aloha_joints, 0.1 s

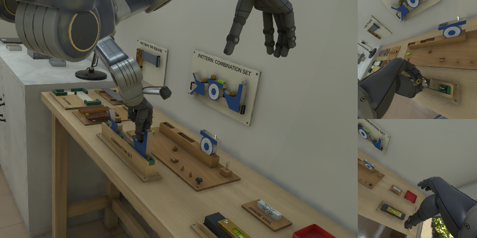R joints -27 107 55 109 -79 -113 -77, 411 -321 442, 0 0 -100, 100 0 0, 96, tips 15 -12 123, 21 106 124, 4 106 125, -13 107 122, -28 104 102. L joints 13 71 -106 103 41 -105 133, 412 61 106, 0 0 -100, -77 -64 0, 10, tips 15 -34 124, 24 -58 125, 6 -59 125, -10 -43 56, -22 -42 51. Torso joints 693. Base. Camera -96 -798 534, 56 75 -34, 82 -56 12
[0.227, 1.240, -1.854, 1.790, 0.719, -1.839, 2.328, 0.10, 0.015, -0.034, 0.124, 0.024, -0.058, 0.125, 0.006, -0.059, 0.125, -0.010, -0.043, 0.056, -0.022, -0.042, 0.051, -0.472, 1.859, 0.953, 1.904, -1.386, -1.966, -1.347, 1.00, 0.015, -0.012, 0.123, 0.021, 0.106, 0.124, 0.004, 0.106, 0.125, -0.013, 0.107, 0.122, -0.028, 0.104, 0.102, 0.693, 0.000, 0.000, 0.000]

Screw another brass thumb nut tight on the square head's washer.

[0.226, 1.234, -1.860, 1.784, 0.713, -1.834, 2.329, 0.00, 0.016, -0.041, 0.122, 0.024, -0.054, 0.124, 0.006, -0.055, 0.124, -0.010, -0.043, 0.056, -0.021, -0.041, 0.052, -0.472, 1.859, 0.953, 1.904, -1.386, -1.966, -1.347, 1.00, 0.015, -0.012, 0.123, 0.021, 0.106, 0.124, 0.004, 0.106, 0.125, -0.013, 0.107, 0.122, -0.028, 0.104, 0.102, 0.693, 0.000, 0.000, 0.000]
